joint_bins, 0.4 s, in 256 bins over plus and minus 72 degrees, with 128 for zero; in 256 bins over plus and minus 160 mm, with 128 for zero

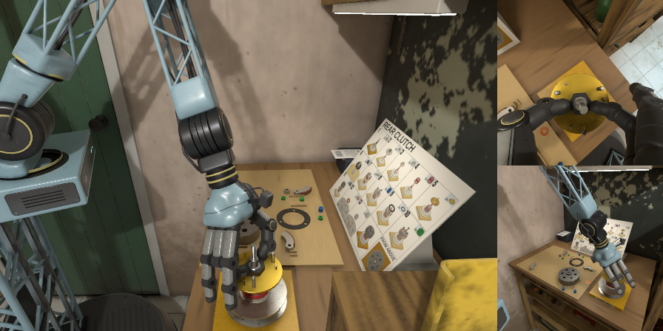R joints 2 36 -45 128 80 11 39, 486 -425 121, 15 -40 -90, -89 -45 5, 33, tips 0 -29 157, 30 96 176, 0 27 160, -30 94 176. Torso joints 530. Camera 329 -831 570, 31 83 -46, 93 -37 -4

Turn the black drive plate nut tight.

122 132 121 127 123 131 142 30 128 128 128 128 128 128 128 127 127 128 128 128 128
